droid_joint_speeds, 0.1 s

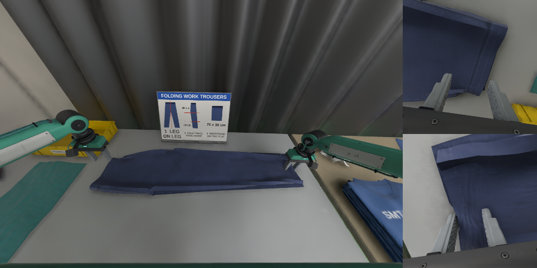R joints 81 69 -104 93 -92 67 -153, 551 -471 15, 0 6 -100, 4 100 6, 36. L joints 74 74 -79 106 85 -87 32, 523 453 132, 0 0 -100, -1 100 0, 54. Torso joints 631. Base. Head 0 42. Camera 137 1 629, 74 0 -67, 0 -100 0

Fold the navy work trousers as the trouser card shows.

[0.00, -0.03, 0.01, -0.02, 0.05, 0.03, -0.01, 0.71, 0.00, 0.00, 0.00, 0.00, 0.00, 0.00, 0.00, 0.51, 0.000, 0.000, 0.000, 0.00, 0.00, 0.00]
